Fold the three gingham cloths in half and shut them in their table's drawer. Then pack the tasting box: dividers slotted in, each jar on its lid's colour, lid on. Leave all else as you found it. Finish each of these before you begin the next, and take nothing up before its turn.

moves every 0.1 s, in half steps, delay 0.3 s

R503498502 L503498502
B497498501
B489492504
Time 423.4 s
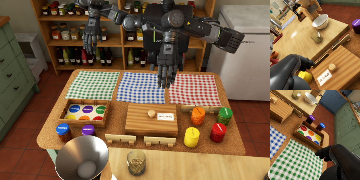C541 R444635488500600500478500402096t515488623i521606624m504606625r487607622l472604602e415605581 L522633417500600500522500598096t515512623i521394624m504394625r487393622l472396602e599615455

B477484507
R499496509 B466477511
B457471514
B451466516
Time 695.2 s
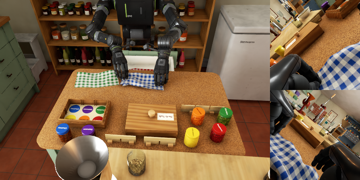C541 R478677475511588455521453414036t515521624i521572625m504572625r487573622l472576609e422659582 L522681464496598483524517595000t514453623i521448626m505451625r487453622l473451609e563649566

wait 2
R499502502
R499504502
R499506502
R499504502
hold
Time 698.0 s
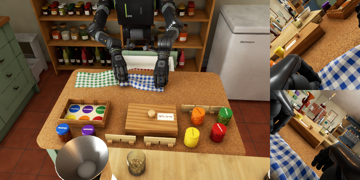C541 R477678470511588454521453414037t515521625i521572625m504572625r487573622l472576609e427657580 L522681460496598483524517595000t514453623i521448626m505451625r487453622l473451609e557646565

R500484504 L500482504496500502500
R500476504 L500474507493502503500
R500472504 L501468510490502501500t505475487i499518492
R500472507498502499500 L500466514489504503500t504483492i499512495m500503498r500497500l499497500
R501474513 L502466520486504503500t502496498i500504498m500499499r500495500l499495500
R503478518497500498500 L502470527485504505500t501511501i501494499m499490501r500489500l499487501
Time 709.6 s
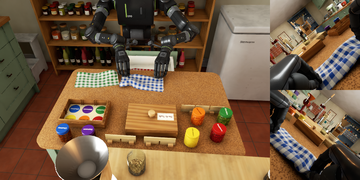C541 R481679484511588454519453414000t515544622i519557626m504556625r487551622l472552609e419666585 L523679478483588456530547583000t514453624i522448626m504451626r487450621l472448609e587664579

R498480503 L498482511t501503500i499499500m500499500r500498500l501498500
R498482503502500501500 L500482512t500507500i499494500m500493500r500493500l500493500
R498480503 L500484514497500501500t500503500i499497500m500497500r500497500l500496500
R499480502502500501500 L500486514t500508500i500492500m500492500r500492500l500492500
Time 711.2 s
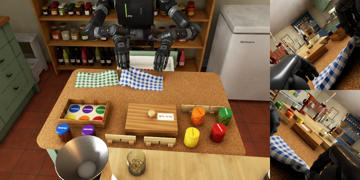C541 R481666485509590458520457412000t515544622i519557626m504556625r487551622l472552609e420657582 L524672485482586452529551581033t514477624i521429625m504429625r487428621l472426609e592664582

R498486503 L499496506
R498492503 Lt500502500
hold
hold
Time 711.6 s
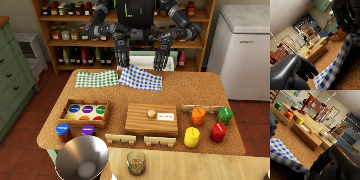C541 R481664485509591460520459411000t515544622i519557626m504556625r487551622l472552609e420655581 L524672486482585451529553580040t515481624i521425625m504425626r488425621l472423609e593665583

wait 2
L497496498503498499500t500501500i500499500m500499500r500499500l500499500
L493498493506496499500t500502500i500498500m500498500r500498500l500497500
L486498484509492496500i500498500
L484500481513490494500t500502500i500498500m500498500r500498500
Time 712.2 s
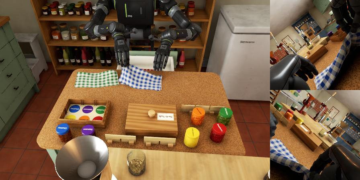C541 R481663485509591460520459411000t515544622i519557626m504556625r487551622l472552609e420655581 L524672486482585451529552580042t515482624i521425625m504425626r487424621l472422609e593665583

L485502479515490495500t500502500i500498500m500498500r500498500l500498500
L486504482515490495500t500502500i500498500m500498500r500498500
L487504487512492496500t500503500i500498500m500498500r500497500l500498500
L487504490512492496500t500502500i500498500
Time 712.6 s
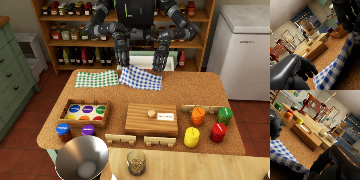C541 R481663485509591460520459411000t515544622i519557626m504556625r487551622l472552609e420655581 L522672483486589456526546585046t515484624i521422625m504422626r487422621l472420609e589664580

L491508492512494496500
L490512494512494496500
L492516495512496496500
L492518497511496497500e481490488
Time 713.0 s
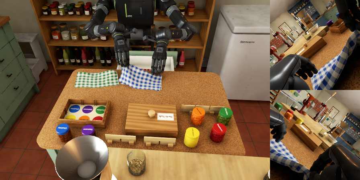C541 R481663485509591460520459411000t515544622i519557626m504556625r487551622l472552609e420655581 L520674480491593463522538590051t515486624i521420625m504420626r487419621l472418609e583661576

L497518498508498498500
L496514500506498499500
hold
hold
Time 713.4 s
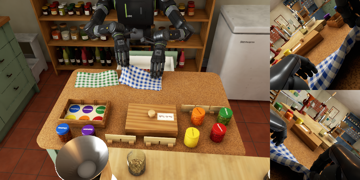C541 R481663485509591460520459411000t515544622i519557626m504556625r487551622l472552609e420655581 L519678479494595471521530593051t515486624i521420625m504420626r487419621l472417609e578660573

hold
L499500502t501498500i500503500m500502500r500503500l500502500
Lt501495500i500502500
L499500502500500500500t501488499i500505499m500503499
Lt502482498i500508499m500505499
Lt500500501i500502500m500503500r500502500l501503500
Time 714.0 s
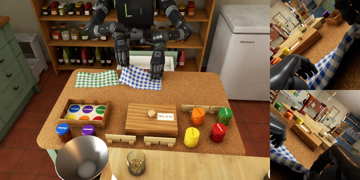C541 R481663485509591460520459411000t515544622i519557626m504556625r487551622l472552609e420655581 L518679479494596472520528594051t514486624i521420625m504420626r487419621l472418609e577659573

Lt500506501r500503500
Lt499506501i500500501m500502501
L501498503t500497500i500501500m500501500r500507500l500506500
Lt500491498i500504499m500501499l500506500
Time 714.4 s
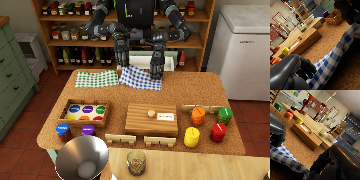C541 R481663485509591460520459411000t515544622i519557626m504556625r487551622l472552609e420655581 L518680479494596473520528594032t516473623i521427625m504425625r487422621l472420609e577659573

Lt500501500i500501500m500501500r500501500l500502500
Lt500501500i500502500m500503500r500501500l500501500
Lt500500501i500499500m500501500r500502500l500502500
Lt501489498i500504499m500502499l500503500
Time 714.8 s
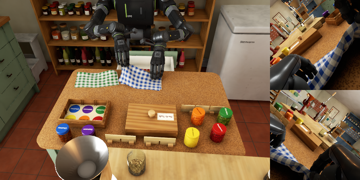C541 R481663485509591460520459411000t515544622i519557626m504556625r487551622l472552609e420655581 L518680479494596473520528594034t515476624i521427625m504426625r487429621l473426609e578660573

L498498503t502480495i500509498m500504499r500503500l500503500
Lt501484496r500502500l500502500
Lt499507502i500500501m500503501
L499498502t499506503i500497502m500500501r500503500l500503500
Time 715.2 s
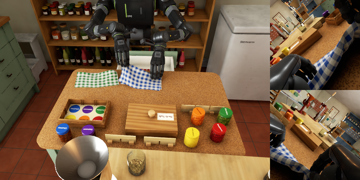C541 R481663485509591460520459411000t515544622i519557626m504556625r487551622l472552609e420655581 L518680479494596473520528594032t515475624i521428625m504428625r487430621l473428609e578660573

Lt500497499i500502500m500502499r500503500l500503500
Lt502483494i500509498m500505498r500503500l500504500
Lt501485495r500503500
L499498502t499511503i500496501m500499501r500500501l500500499
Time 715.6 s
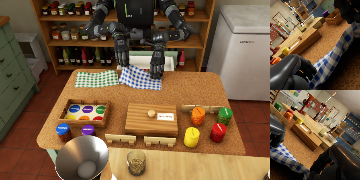C541 R481663485509591460520459411000t515544622i519557626m504556625r487551622l472552609e420655581 L518680479494596473520528594020t515467623i521433625m504432625r487433621l473431609e578660573

Lt499508504i500497501m500498501r500502500l500502500
Lt500502501i500501500m500500501r500502500
Lt499508502i500499501m500501501r500499500l500498500
hold
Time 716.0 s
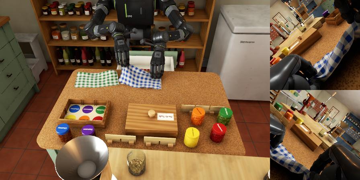C541 R481663485509591460520459411000t515544622i519557626m504556625r487551622l472552609e420655581 L518680479494596473520528594004t516456620i521439624m504436624r487436622l473434609e578660573

Lt499506502i500500501m500502500r500501500l500501500
Lt500498500i500501500m500501500r500504500l500505500
Lt501489497i500505498m500502499
Lt500497500i500502500m500501500
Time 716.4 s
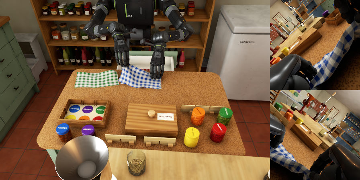C541 R481663485509591460520459411000t515544622i519557626m504556625r487551622l472552609e420655581 L518680479494596473520528594017t515468624i521436625m504435625r487436622l472433609e577660573

Lt501493498i500504499m500502499r500503500l500502500
Lt500503502i500499501m500501501r500501500l500501500
Lt500501500i500500501m500501500r500502500l500502500
Lt501490496i500505498m500503499
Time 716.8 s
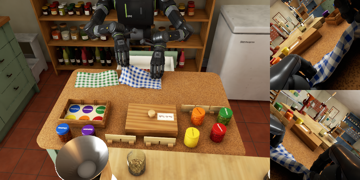C541 R481663485509591460520459411000t515544622i519557626m504556625r487551622l472552609e420655581 L518680479494596473520528594009t515462623i521439624m504437625r487440622l472438609e577660573

Lt502477490i499513495m500507497r500503500l500502500
Lt503474488i499514494m500508497l500502500
Lt499510503i500495501m500502501r501500500l501500500
Lt500502501i500500501m500498501r500501500l500501500
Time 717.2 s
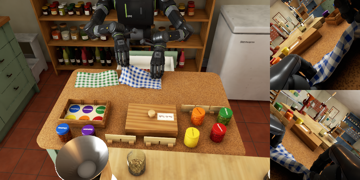C541 R481663485509591460520459411000t515544622i519557626m504556625r487551622l472552609e420655581 L518680479494596473520528594002t516458622i521443624m504440624r487442622l472440609e577660573

Lt501490496i500507498m501501500
Lt503476489i500514495m501505498
Lr500501500l500501500
Lt503479490i499513495m500506498
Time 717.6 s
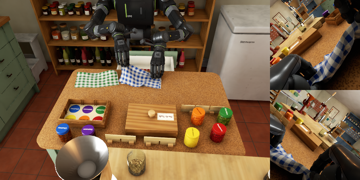C541 R481663485509591460520459411000t515544622i519557626m504556625r487551622l472552609e420655581 L518680479494596473520528594003t515459622i521441625m504442624r488444622l473442609e577660573

Li498514495r500501500l500501500
Lt503479489r500501500l500502500
Lt503478489i499515494m500506497r500501500
Li500516494r500501500
hold
Lm500507498r500501500
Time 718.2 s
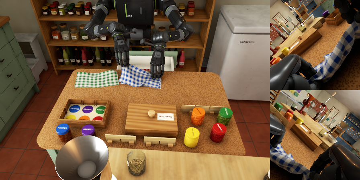C541 R481663485509591460520459411000t515544622i519557626m504556625r487551622l472552609e420655581 L518680479494596473520528594000t515455622i520442625m504444624r487446622l472444609e577660573

Ll500501500
Lt503478489r500501500
Lm501507497
Lr500501500
L501492503i498517493
R498494503 L501484503t503477488
R497492505502500501500 L502472504500502500500
R497488505 L501464506l500501500
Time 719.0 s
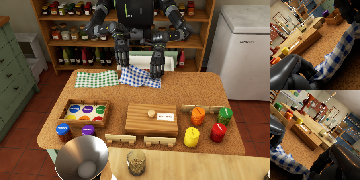C541 R481663485509591460520459411000t515544622i519557626m504556625r487551622l472552609e420655581 L518680479494596473520528594000t516454622i522442625m504444625r487448622l472446609e577660573

R497488508502500501500 L503460507500502500500
R499488509503500499500 L504460509500502500500
R500486512504500500500 L504460512500504500500
R500484512 L503462514
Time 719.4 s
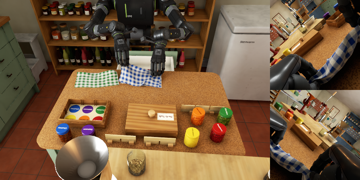C541 R481662485509591461520460411000t515544622i519557626m504556625r487551622l472552609e420654581 L519675479494596473521528594000t516454622i522442625m504444625r487448622l472446609e578658572

R501482513503500502500 L505464515
R501484513 L505464515500502500500
R503480514504500500500 L507464516503504499500
R506478518504500500500 L506462518
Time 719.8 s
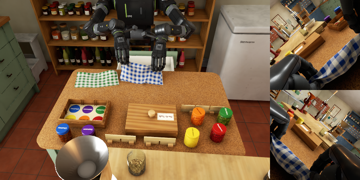C541 R481660487509592463520462410000t515544622i519557626m504556625r487551622l472552609e420653581 L520669481493596473523528593000t516454622i522442625m504444625r487448622l472447609e579655572

R505474522504500500500t504525488 L504464524503504499500
R507476526504500500500 L506466528
R506478528504500500500 L507472530501504498500
R506484528506500501500i501481492 L507478530
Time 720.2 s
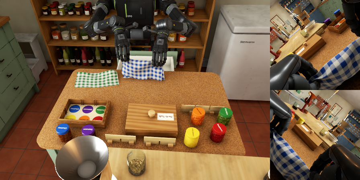C541 R482657490508593465520464409000t515544622i519557626m504556625r487551622l472552609e420651580 L521662484493596474525527593000t516454622i522442625m504444625r487448622l472447609e581653572

R507490530 L506486532503504499500
R505496534506500501500 L507494535
R506498539506500501500 L507498538503504499500e525498513
R508498540506500501500 L507498542503504499500
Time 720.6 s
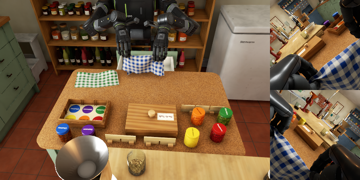C541 R483654495507594468521467408000t515544623i519557626m504556625r487551622l472552609e420649580 L522658489493596475527526593000t516454622i522442625m504444625r487448622l472447609e584651573

R510496541506500501500 L508496543
R508498540 L506498544503502499500
R506498536504500500500 L507498538503502499500
R505498534504500500500 L505498534504502498500
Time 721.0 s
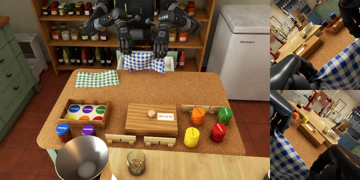C541 R485653501506596471521470407000t515544623i519557626m504556625r487551622l472552609e419649580 L524657496493597477529525592000t516454622i522442625m504444625r487448622l472447609e589651575

R504498528506500501500 L504498528
R503500525 L501500524503502499500
R502508520503500502500 L503508521503500499500
R502516520504498500500 L504514519503500499500
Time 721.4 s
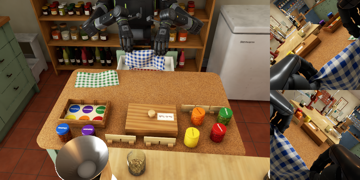C541 R486654508506596474521473406000t515544623i519557626m504556625r487551622l472552609e418650581 L526658503493597478530523593000t516454622i522442625m504444625r487448622l472447609e593652578

R501522517e493508503 L503522518
R501528517504500500500 L501528517503500499500
R502534515 L500534514
R503538514 L500538514
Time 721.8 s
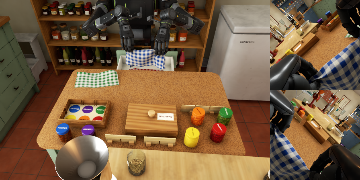C541 R487656512505597477522476405000t515544623i519557626m504556625r487551622l472552609e418651581 L526660507493598480530521593000t516454622i522442625m504444625r487448622l472447609e595653580

R503544511502500501500 L501542513501500498500
R501546510 L501546510
R499542506503500499500 L499542506
R498532503 L498532503502500501500
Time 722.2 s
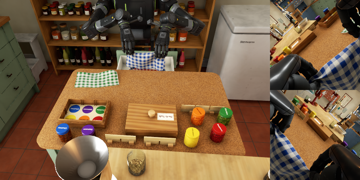C541 R488663514505597478522478405000t515544623i519557626m504556625r487551622l472552609e417654582 L527667509494598481530520593000t516454622i522442625m504444625r487448622l472447609e597656582

R498518503 L498516503
hold
hold
hold
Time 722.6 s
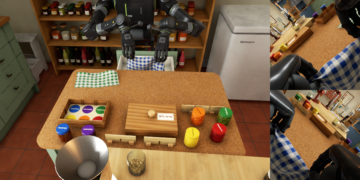C541 R488670515505598480521479405000t515544623i519557626m504556625r487551622l472552609e416659584 L527674510494598482530519593000t516454622i522442625m504444625r487448622l472447609e598660584

L499498502
hold
hold
hold
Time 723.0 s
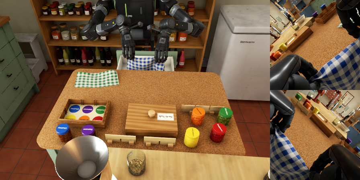C541 R488671515505598480521479405000t515544623i519557626m504556625r487551622l472552609e416659584 L527675510494598482530519593000t516454622i522442625m504444625r487448622l472447609e598660584

hold
R499502502497500501500 L497502501498500499500
R498508499496500500500 L498508499496500500500
R497518498491500499500 L498516499492500502500
R497522498489500498500 L499522497491500504500
R497526501488500497500 L498524499489500503500
R498522499490500496500 L498524499492500502500
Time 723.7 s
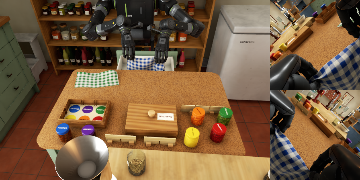C541 R488672515505598478522478405000t515544623i519557626m504556625r487551622l472552609e416660584 L527676510494598481530520593000t516454622i522442625m504444625r487448622l472447609e598661585

R497524501490500496500 L497522501492500502500
R497522501492500497500 L499522502492502502500e509510513
R498524503491500499500 L498522503492502502500e509510513
R498522503493500500500r500499500 L500522504494500501500e507510511
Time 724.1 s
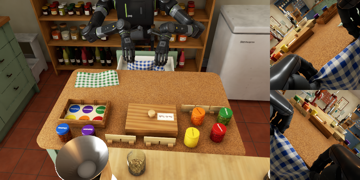C541 R488676514506596472521471407000t515544623i519557626m504556625r487551622l472552609e414665586 L527680509492596475530526592000t516454622i522442625m504444625r487448622l472447609e600664587

R498522503494500499500 L498522503494500501500
R498520503495500497500e492512509 L498520503494500501500
R499520509 L499522509
R499520513496500500500 L500518512496500502500
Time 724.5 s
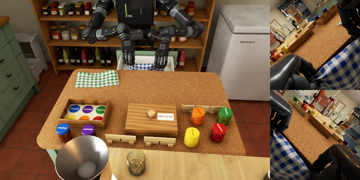C541 R488681514507594467521466408000t515544623i519557626m504556625r487550622l472552609e413669589 L527685509491595471530531590000t516454622i522442625m504444625r487448622l472447609e601666590

R500518519 L501516517
R502514520 L501512517
R501510522 L502512520
R501510524 L501508522
